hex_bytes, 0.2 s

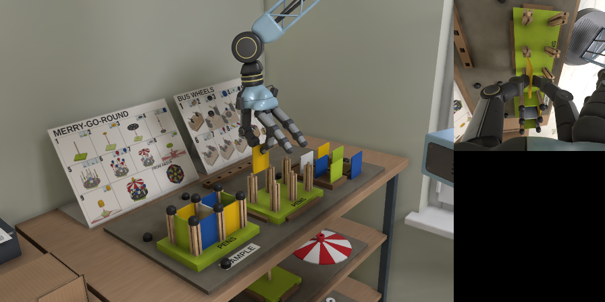R 72 437 1160, 8 99 -9, 71 -12 -69, 0, tips 0 -10 174, 30 126 155, 0 10 177, -30 126 155. Camera 627, -2 36 93, 100 5 0

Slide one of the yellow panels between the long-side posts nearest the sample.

8007F3834800800800FFF800800800800800800800800800800800800
